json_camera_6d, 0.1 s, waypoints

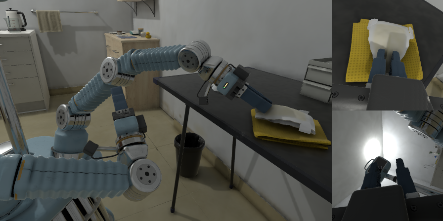R -125 -37 547, -32 -82 47, -8 52 85, 30. L 252 -14 540, 78 60 -15, -44 37 -82, 12. Camera 1104, 1 -91 -41
{"right": {"position": [-0.125, -0.037, 0.547], "rotation": [0.944, -0.234, 0.232, -0.079, 0.522, 0.849], "gripper": 0.030}, "left": {"position": [0.252, -0.014, 0.540], "rotation": [0.439, -0.708, -0.553, -0.442, 0.366, -0.819], "gripper": 0.012}}

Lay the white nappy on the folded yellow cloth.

{"right": {"position": [-0.125, -0.037, 0.547], "rotation": [0.943, -0.231, 0.237, -0.082, 0.530, 0.844], "gripper": 0.030}, "left": {"position": [0.255, -0.009, 0.539], "rotation": [0.436, -0.711, -0.552, -0.443, 0.365, -0.819], "gripper": 0.011}}
